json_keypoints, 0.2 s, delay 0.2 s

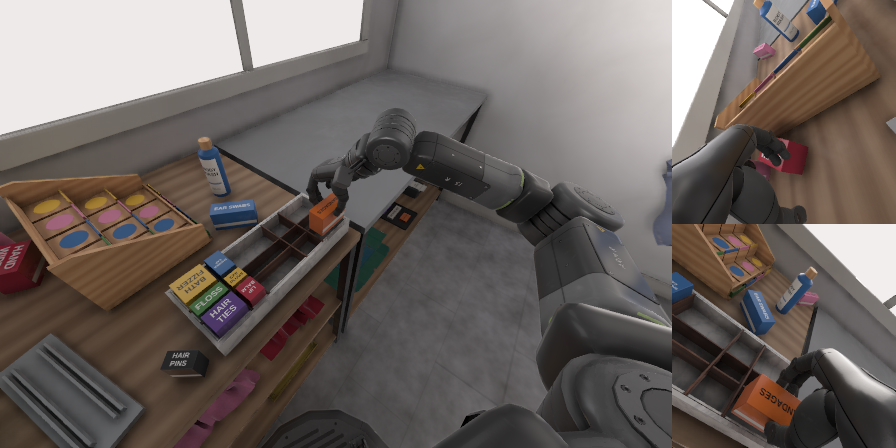R 513 -204 112, 2 1 -100, 87 49 2, 36, tips 16 20 124, 24 72 125, 6 71 125, -10 43 56, -22 42 51. L 551 446 95, 17 19 -97, -75 66 0, 56, tips 15 -11 124, 24 -82 126, 7 -82 125, -10 -40 66, -21 -39 60. Base. Head -24 40. Camera 133 -34 494, 61 -31 -73, -41 -91 5
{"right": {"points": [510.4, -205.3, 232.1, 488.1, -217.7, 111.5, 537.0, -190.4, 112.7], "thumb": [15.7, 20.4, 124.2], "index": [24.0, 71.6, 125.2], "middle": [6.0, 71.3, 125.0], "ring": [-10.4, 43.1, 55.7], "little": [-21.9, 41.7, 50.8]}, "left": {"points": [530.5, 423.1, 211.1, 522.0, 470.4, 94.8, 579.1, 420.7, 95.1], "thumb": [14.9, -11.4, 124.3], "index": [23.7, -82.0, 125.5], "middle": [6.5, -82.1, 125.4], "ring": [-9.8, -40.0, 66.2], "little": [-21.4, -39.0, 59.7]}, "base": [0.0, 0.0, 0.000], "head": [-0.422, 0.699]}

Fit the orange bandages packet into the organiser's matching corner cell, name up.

{"right": {"points": [511.8, -202.6, 224.2, 494.2, -213.2, 104.2, 529.8, -192.5, 104.2], "thumb": [16.6, 31.5, 122.1], "index": [23.4, 66.4, 124.2], "middle": [6.3, 66.3, 123.9], "ring": [-10.2, 42.6, 55.8], "little": [-21.5, 41.7, 50.8]}, "left": {"points": [530.5, 423.1, 211.1, 522.2, 470.3, 94.8, 579.0, 420.7, 95.0], "thumb": [14.9, -11.9, 124.3], "index": [23.7, -82.1, 125.6], "middle": [6.5, -82.8, 125.4], "little": [-21.3, -39.0, 59.8]}, "base": [0.0, 0.2, 0.000]}
